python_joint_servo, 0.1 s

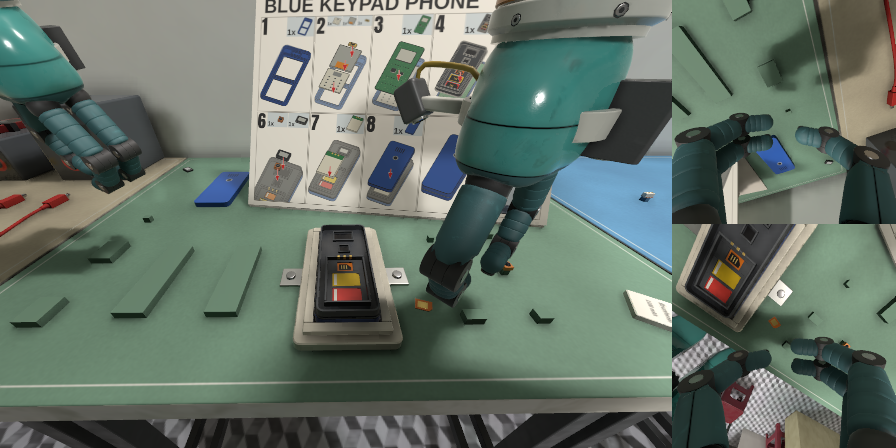R joints 91 40 -77 117 -96 86 -55, 351 -34 49, 0 -2 -100, 87 -50 1, 19, tips 0 -21 130, 12 15 131, -12 15 131. L joints 69 99 -66 134 -100 71 138, 361 347 76, 18 7 -98, 14 99 9, 21, tips 0 20 129, 12 -18 131, -12 -18 130. Torso joints 470. Base. Head 17 34. Camera 192 25 188, 79 24 -56, 29 -96 0
right.servo_j([1.593, 0.703, -1.346, 2.037, -1.668, 1.505, -0.953])
right.gripper.move(0.019)
right.move_thumb(0.000, -0.021, 0.130)
right.move_index(0.012, 0.015, 0.131)
right.move_middle(-0.012, 0.015, 0.131)
left.servo_j([1.204, 1.725, -1.144, 2.344, -1.739, 1.244, 2.413])
left.gripper.move(0.021)
left.move_thumb(0.000, 0.020, 0.129)
left.move_index(0.012, -0.018, 0.131)
left.move_middle(-0.012, -0.018, 0.130)
torso.move(0.470)
base.move(0.000, 0.000, 0.000)
head.move(0.291, 0.599)

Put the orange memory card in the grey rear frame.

right.servo_j([1.595, 0.692, -1.348, 2.030, -1.670, 1.496, -1.062])
right.gripper.move(0.014)
right.move_thumb(0.000, -0.016, 0.130)
right.move_index(0.012, 0.014, 0.131)
right.move_middle(-0.012, 0.014, 0.131)
left.gripper.move(0.022)
left.move_index(0.012, -0.019, 0.131)
left.move_middle(-0.012, -0.019, 0.131)
